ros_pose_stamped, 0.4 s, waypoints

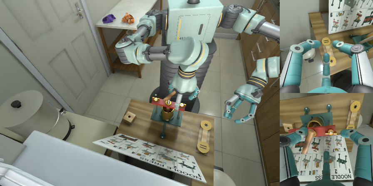R 537 -98 278, 0 0 -100, 77 63 0, 82, tips 0 -55 147, 40 23 146, -39 23 146. L 588 120 219, 59 -50 -64, -16 -85 51, 34, tips 0 25 147, 22 -12 147, -22 -13 147. Base. Camera 904 -207 774, -62 -11 -77, -7 99 -8
right_pose: {position: {x: 0.5367, y: -0.0984, z: 0.2783}, orientation: {x: -0.429, y: -0.903, z: 0.001, w: 0.000}}
right_gripper: {position: 0.0820}
right_thumb: {thumb_x: 0.0000, thumb_y: -0.0554, thumb_z: 0.1467}
right_index: {index_x: 0.0399, index_y: 0.0230, index_z: 0.1462}
right_middle: {middle_x: -0.0394, middle_y: 0.0229, middle_z: 0.1465}
left_pose: {position: {x: 0.5877, y: 0.1204, z: 0.2194}, orientation: {x: 0.906, y: 0.009, z: 0.321, w: 0.277}}
left_gripper: {position: 0.0344}
left_thumb: {thumb_x: 0.0000, thumb_y: 0.0253, thumb_z: 0.1468}
left_index: {index_x: 0.0215, index_y: -0.0125, index_z: 0.1465}
left_middle: {middle_x: -0.0220, middle_y: -0.0128, middle_z: 0.1466}
base: {forward: 0.0000, left: 0.0000, turn_left: 0.000}

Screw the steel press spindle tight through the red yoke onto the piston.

right_pose: {position: {x: 0.5481, y: -0.0892, z: 0.2777}, orientation: {x: -0.428, y: -0.904, z: -0.003, w: -0.002}}
right_gripper: {position: 0.0698}
right_thumb: {thumb_x: 0.0000, thumb_y: -0.0416, thumb_z: 0.1462}
right_index: {index_x: 0.0402, index_y: 0.0232, index_z: 0.1463}
right_middle: {middle_x: -0.0402, middle_y: 0.0232, middle_z: 0.1465}
left_pose: {position: {x: 0.5879, y: 0.1206, z: 0.2192}, orientation: {x: 0.906, y: 0.008, z: 0.321, w: 0.276}}
left_gripper: {position: 0.0352}
left_thumb: {thumb_x: 0.0000, thumb_y: 0.0260, thumb_z: 0.1470}
left_index: {index_x: 0.0218, index_y: -0.0128, index_z: 0.1467}
left_middle: {middle_x: -0.0215, middle_y: -0.0124, middle_z: 0.1467}
base: {forward: 0.0009, left: -0.0001, turn_left: 0.000}
